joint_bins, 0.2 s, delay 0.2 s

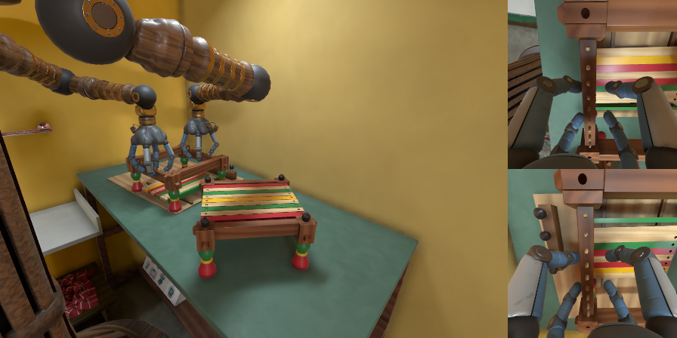R joints 16 78 -96 82 79 -83 -56, 708 45 140, 0 0 -100, -56 83 0, 71, tips 0 -44 177, 47 0 179, 0 47 179, -47 5 178. L joints 43 75 -106 130 68 -87 -56, 464 91 140, -1 -1 -100, 83 56 -1, 70, tips 0 46 179, 42 6 177, -7 -43 177, -46 0 179. Torso joints 387. Base. Camera -201 -662 517, 85 39 -37, 43 -90 3

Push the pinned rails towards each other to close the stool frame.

128 128 128 126 128 128 126 57 128 139 125 113 128 122 128 112 122 144 125 123 129 128 127 131 127 127 130 95 128 128 128 130 123 130 136 126 130 128 128 128 128 128 128 128
